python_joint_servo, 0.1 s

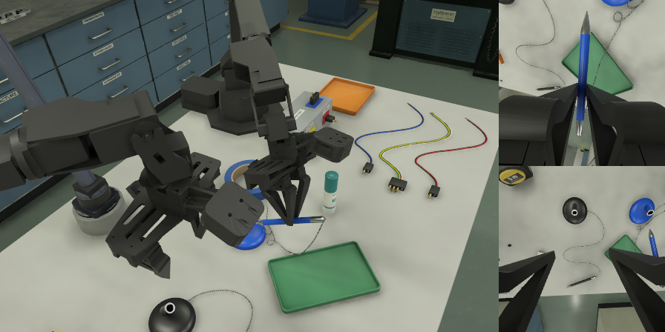R joints 52 18 69 2 91 53, 333 -105 1025, -1 4 -100, 1 100 4, 66. L joints 51 18 89 -6 49 51, 397 73 947, 33 -28 -90, 11 96 -26, 9. Camera 587 -324 1428, -42 64 -64, 86 51 -6
right.servo_j([0.914, 0.317, 1.208, 0.035, 1.588, 0.922])
right.gripper.move(0.066)
left.servo_j([0.898, 0.305, 1.555, -0.109, 0.849, 0.887])
left.gripper.move(0.009)

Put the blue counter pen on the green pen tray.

left.servo_j([0.846, 0.364, 1.475, -0.009, 0.928, 0.892])
left.gripper.move(0.000)
